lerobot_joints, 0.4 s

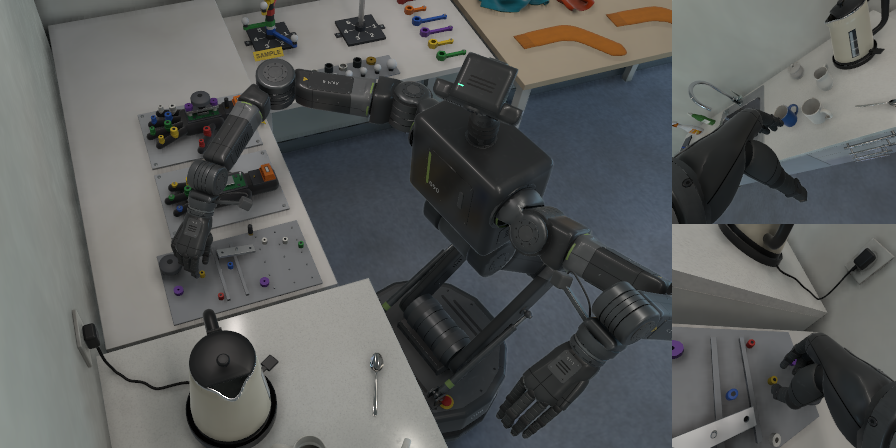R joints 99 46 -103 79 99 -41 -6, 622 -221 896, 3 4 -100, 81 59 5, 15, tips 15 26 124, 15 68 126, 7 43 74, -10 40 66, -22 39 60. L joints 33 105 11 95 105 -91 8, 353 504 1199, 0 0 -100, -100 0 0, 96, tips 15 12 123, 21 -106 124, 4 -106 125, -13 -107 122, -28 -104 102. Torso joints 243. Base. Camera 914 705 2250, -37 -50 -78, -83 55 4
{"right_j1.pos": 99.2, "right_j2.pos": 46.1, "right_j3.pos": -103.1, "right_j4.pos": 79.2, "right_j5.pos": 99.1, "right_j6.pos": -41.0, "right_j7.pos": -5.7, "right_grip.pos": 16, "right_thumb_x.pos": 14.8, "right_thumb_y.pos": 25.5, "right_thumb_z.pos": 124.2, "right_index_x.pos": 15.4, "right_index_y.pos": 68.4, "right_index_z.pos": 125.8, "right_middle_x.pos": 6.5, "right_middle_y.pos": 43.3, "right_middle_z.pos": 74.2, "right_ring_x.pos": -10.0, "right_ring_y.pos": 40.4, "right_ring_z.pos": 66.2, "right_little_x.pos": -21.6, "right_little_y.pos": 39.3, "right_little_z.pos": 59.6, "left_j1.pos": 32.8, "left_j2.pos": 104.9, "left_j3.pos": 11.4, "left_j4.pos": 94.8, "left_j5.pos": 104.9, "left_j6.pos": -90.6, "left_j7.pos": 7.6, "left_grip.pos": 100, "left_thumb_x.pos": 15.0, "left_thumb_y.pos": 12.0, "left_thumb_z.pos": 123.1, "left_index_x.pos": 21.1, "left_index_y.pos": -105.6, "left_index_z.pos": 124.2, "left_middle_x.pos": 4.0, "left_middle_y.pos": -106.2, "left_middle_z.pos": 125.3, "left_ring_x.pos": -12.6, "left_ring_y.pos": -106.9, "left_ring_z.pos": 121.5, "left_little_x.pos": -28.2, "left_little_y.pos": -104.4, "left_little_z.pos": 102.2, "t1.pos": 242.8, "forward.pos": 0.0, "left.pos": 0.0, "turn_left.pos": 0.0}

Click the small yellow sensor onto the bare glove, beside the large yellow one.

{"right_j1.pos": 97.7, "right_j2.pos": 45.9, "right_j3.pos": -102.8, "right_j4.pos": 78.6, "right_j5.pos": 99.0, "right_j6.pos": -40.1, "right_j7.pos": -6.7, "right_grip.pos": 16, "right_thumb_x.pos": 15.0, "right_thumb_y.pos": 25.9, "right_thumb_z.pos": 124.9, "right_index_x.pos": 15.4, "right_index_y.pos": 68.2, "right_index_z.pos": 125.7, "right_middle_x.pos": 6.5, "right_middle_y.pos": 43.4, "right_middle_z.pos": 74.3, "right_ring_x.pos": -10.1, "right_ring_y.pos": 40.4, "right_ring_z.pos": 66.2, "right_little_x.pos": -21.4, "right_little_y.pos": 39.4, "right_little_z.pos": 59.7, "left_j1.pos": 32.7, "left_j2.pos": 104.9, "left_j3.pos": 11.4, "left_j4.pos": 94.8, "left_j5.pos": 104.9, "left_j6.pos": -90.6, "left_j7.pos": 7.6, "left_grip.pos": 100, "left_thumb_x.pos": 15.0, "left_thumb_y.pos": 11.9, "left_thumb_z.pos": 123.1, "left_index_x.pos": 21.1, "left_index_y.pos": -105.6, "left_index_z.pos": 124.2, "left_middle_x.pos": 4.0, "left_middle_y.pos": -106.2, "left_middle_z.pos": 125.3, "left_ring_x.pos": -12.6, "left_ring_y.pos": -106.9, "left_ring_z.pos": 121.5, "left_little_x.pos": -28.2, "left_little_y.pos": -104.3, "left_little_z.pos": 102.2, "t1.pos": 242.9, "forward.pos": 0.1, "left.pos": 0.0, "turn_left.pos": 0.0}
